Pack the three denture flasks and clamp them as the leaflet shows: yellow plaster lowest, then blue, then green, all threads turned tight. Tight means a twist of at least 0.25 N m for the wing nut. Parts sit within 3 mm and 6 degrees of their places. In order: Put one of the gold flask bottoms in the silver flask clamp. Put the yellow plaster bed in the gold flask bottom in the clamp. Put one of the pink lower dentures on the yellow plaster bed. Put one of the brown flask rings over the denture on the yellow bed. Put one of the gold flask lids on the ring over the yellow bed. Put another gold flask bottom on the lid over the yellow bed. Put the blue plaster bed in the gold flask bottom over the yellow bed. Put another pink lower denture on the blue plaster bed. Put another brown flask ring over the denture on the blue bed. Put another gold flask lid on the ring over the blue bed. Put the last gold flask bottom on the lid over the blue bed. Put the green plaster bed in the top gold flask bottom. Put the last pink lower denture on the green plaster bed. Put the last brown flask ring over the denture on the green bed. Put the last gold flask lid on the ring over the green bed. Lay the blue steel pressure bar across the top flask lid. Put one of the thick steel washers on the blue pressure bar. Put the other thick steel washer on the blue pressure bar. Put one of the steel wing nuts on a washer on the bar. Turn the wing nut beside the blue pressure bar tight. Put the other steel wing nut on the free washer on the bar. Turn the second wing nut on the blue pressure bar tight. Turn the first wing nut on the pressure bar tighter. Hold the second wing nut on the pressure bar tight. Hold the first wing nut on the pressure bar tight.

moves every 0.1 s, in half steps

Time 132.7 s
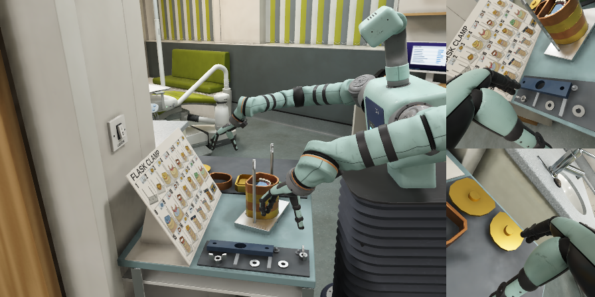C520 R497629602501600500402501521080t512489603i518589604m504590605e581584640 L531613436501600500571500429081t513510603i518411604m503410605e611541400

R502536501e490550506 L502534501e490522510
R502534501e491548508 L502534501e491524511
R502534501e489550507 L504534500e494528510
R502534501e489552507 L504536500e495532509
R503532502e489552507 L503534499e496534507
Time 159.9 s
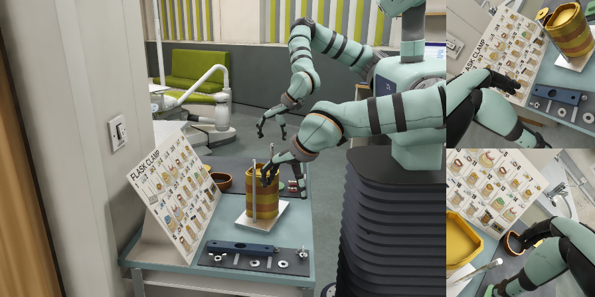C520 R538593533499600498407499537063t513499605i518576605m504574605e572512590 L532592436499600501571501430081t513510603i518411604m503410605e614532397

R516558572503490499500t500506500i500495500m500495500
R513574565503490499500t500511500i500496500
R513580558501490498500t500508501i500496500m500496500
R511584553501488498500t500499500i500499500m500499500
R511586550500488500500t500502500
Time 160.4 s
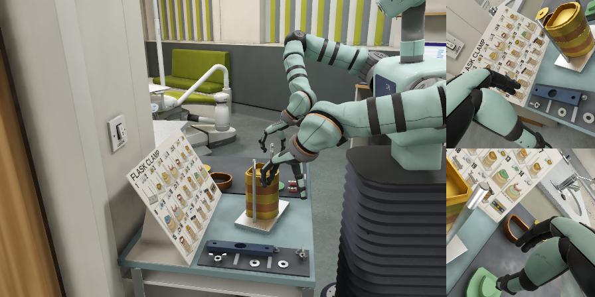C520 R541614550500600500404500527049t513507605i518568605m504568605e569525604 L531592436499600501571501430081t513510603i518411604m503410605e615532397

R510586547500490500500t500501499i500501500
R510582543502492501500
R511576534i500499500m500499500
R508560523500498500500t501512499i500492499m500495499
R503540511t500502500i500501500m499500500
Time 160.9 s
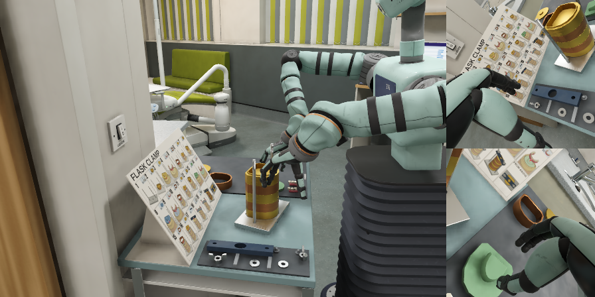C520 R543636560500600501402500520045t513509604i518567605m504568605e568543611 L531592436499600501571501430081t513510603i518411604m503410605e615531397

R502520504i500502500m500501500
hold
hold
hold
R503508502
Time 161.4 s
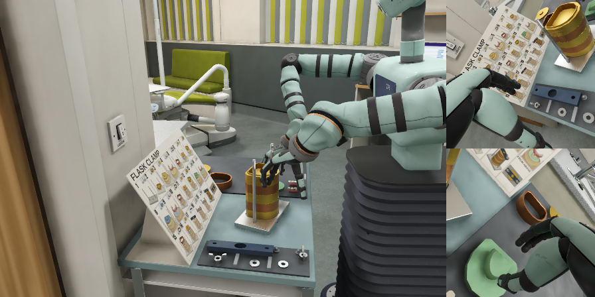C520 R543639560500600500402500520046t513510604i518569605m504568605e568545611 L532592436499600501571501430081t513510603i518411604m503410605e615531397

R503522502e501530503
R502532501e504546509
R501536503
R503530502
R503520502
